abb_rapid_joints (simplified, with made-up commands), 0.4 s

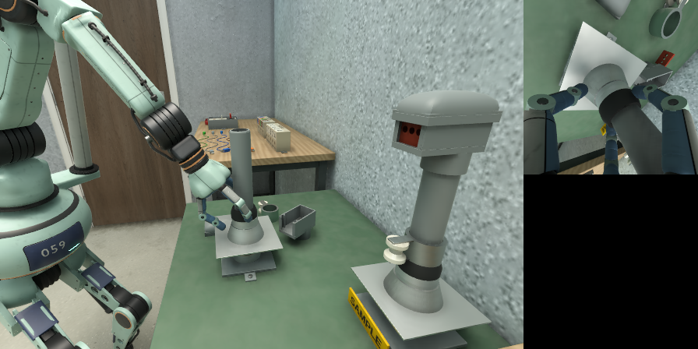R joints -8 23 106 45 16 -67, 557 137 126, 43 28 -86, 71 48 51, 70, tips 0 -46 147, 36 22 146, -35 22 147. Torso joints 150. Base. Camera 821 -310 418, -38 86 -35, 92 40 -2
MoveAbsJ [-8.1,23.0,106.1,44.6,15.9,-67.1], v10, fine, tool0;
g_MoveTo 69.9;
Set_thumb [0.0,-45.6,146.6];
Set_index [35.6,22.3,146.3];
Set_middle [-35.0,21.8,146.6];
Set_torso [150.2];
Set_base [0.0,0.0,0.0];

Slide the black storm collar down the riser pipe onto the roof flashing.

MoveAbsJ [-8.2,23.3,106.1,45.9,15.8,-68.3], v20, fine, tool0;
g_MoveTo 64.8;
Set_thumb [0.0,-56.4,146.4];
Set_index [16.4,26.9,141.8];
Set_middle [-18.6,24.0,142.2];
